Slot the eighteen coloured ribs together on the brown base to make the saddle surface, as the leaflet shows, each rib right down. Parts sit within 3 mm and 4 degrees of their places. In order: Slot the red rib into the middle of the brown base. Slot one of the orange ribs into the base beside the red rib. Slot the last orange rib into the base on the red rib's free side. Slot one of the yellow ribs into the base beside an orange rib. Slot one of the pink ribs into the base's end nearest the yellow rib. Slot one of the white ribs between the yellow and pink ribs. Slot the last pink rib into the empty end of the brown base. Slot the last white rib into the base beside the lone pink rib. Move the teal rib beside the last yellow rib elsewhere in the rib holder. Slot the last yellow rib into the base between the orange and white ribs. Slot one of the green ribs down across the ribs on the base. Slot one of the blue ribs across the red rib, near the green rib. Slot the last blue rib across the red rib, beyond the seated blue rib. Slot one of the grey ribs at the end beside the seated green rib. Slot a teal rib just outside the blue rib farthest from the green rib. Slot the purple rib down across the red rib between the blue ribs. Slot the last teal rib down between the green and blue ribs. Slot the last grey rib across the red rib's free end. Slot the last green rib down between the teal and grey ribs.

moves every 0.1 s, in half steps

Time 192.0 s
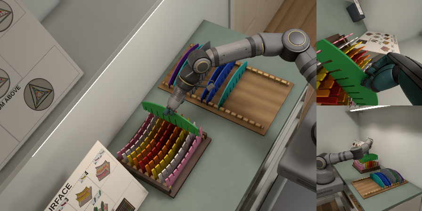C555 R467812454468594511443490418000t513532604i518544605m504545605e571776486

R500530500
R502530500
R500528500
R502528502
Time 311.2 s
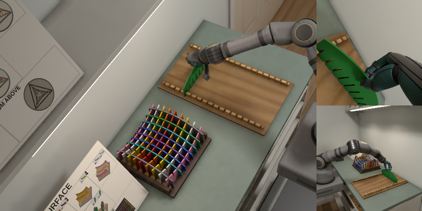C555 R491837523512595528416495554003t513532605i518547606m503547605e580763485

Rt500502500m500495500
Rt500503499i500498499m500500499
Rt500508497i500496498m500499499
Rt501513495i499494497m500498498
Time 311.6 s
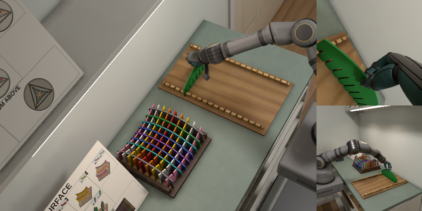C555 R491837523512595528416495554001t513532605i518545606m503546605e580763485

Ri499493497
Ri499492497m501496498
hold
hold
R500482500500500498500
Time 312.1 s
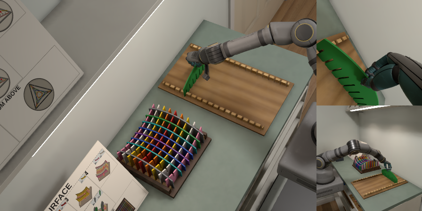C555 R491837523512595528416495554000t513533604i518545605m504546605e580763485

R500462500502500498500
R500436500504500499500
R500416500502500498500
R500392500e516462483
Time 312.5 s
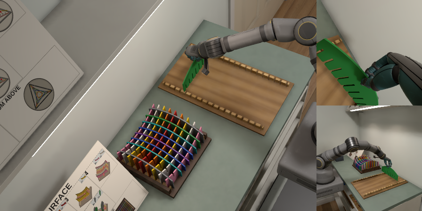C555 R491825523513595529416495553000t513533604i518545605m504546605e582758484

R500376500500500498500e516462481
R499370494500498498500e515464481
R495378487500494498500
R484404462500484498500
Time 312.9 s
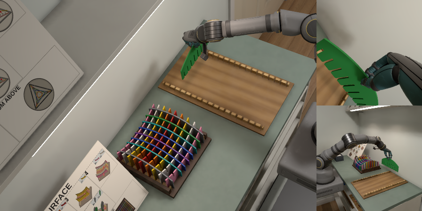C555 R490804522513595530414495552000t513533604i518545605m504546605e584752480

R473434439500472500500
R463464418500464500500
R459486407500460500500e498498498
R456498402500458500500
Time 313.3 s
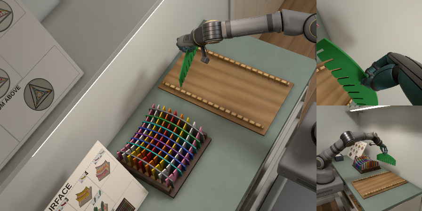C555 R484797507506594532405495532000t513533604i518545605m504546605e585749478

R457502400500456500500
R457502400500456500500
R457502400500456500500e481514504
R457502400498456500500
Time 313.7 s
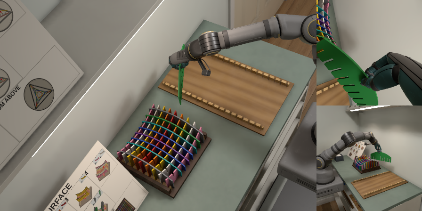C555 R476798490498594533400495506000t513533604i518545605m504546605e582750478

R457502400498454502500
R456502402498456502500
R457502400500456502500
R456502402500456500500e457528499
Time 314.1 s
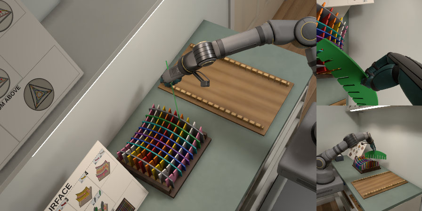C555 R468798472489594531402495479000t513533604i518545605m504546605e577753478

R457502400500456500500e451534497
R456502402498456500500
R456502402500456502500
R456500402500456502500
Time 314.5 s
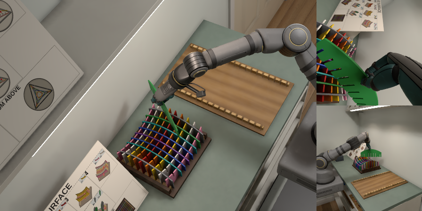C555 R460799454481594527411495454000t513533604i518545605m504546605e568759476

R456500402500456502500
R456502402498456500500
R456502404500456500500e434540457
R459502409500458500500e437540451
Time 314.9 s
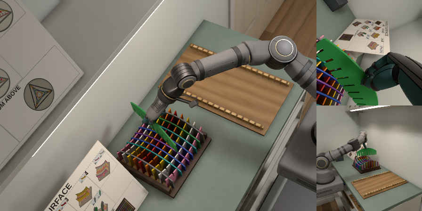C555 R452799437475595521427495432000t513533604i518545605m504546605e557765470

R463502418500462502500e443538451
R470504432500468502500
R477506446500474502500
R482516459500482500500
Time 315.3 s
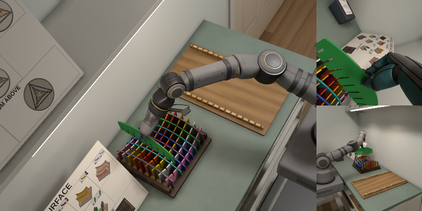C555 R446800425471594515441495419000t513533604i518545605m504546605e548770462

R488522471500488500500
R493518484
R497508493500496502500t502510496
hold
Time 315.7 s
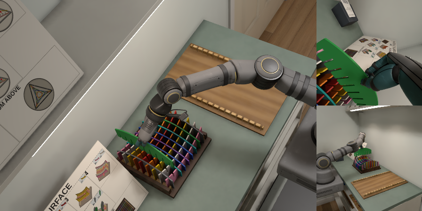C555 R445803421470594514445495417000t513533604i518545605m504546605e546772459

hold
hold
R502510502498500500500
R501522504496498499500
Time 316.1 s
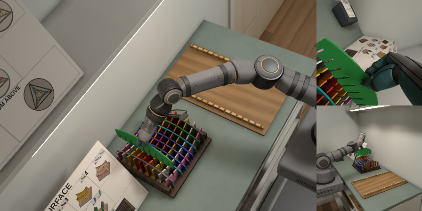C555 R445804421470594513445494417000t513533604i518545605m504546605e546773459

R501536504496496499500
R501540504496496501500
R502540502
R502534502
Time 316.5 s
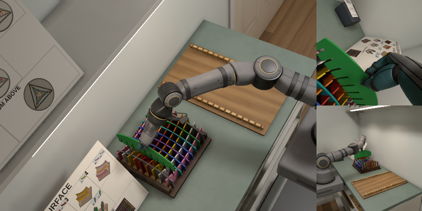C555 R445811422470595511447493416000t513533604i518545605m504546605e546776461

R502530502
R502530500
R502530502
R502528502
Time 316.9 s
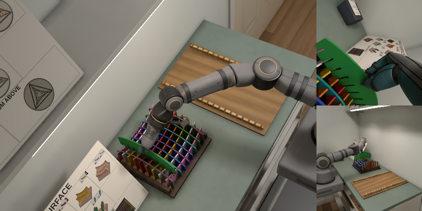C555 R445817422470595511447492416000t513533604i518545605m504546605e546778462

R502526500e497516503
R502524500e497518503
hold
R502506502
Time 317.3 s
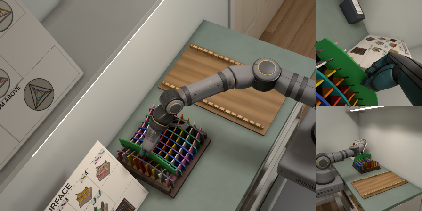C555 R445821422470595511447492416000t513533604i518545605m504546605e546781463

hold
hold
hold
R502500502500498500500
R502502502
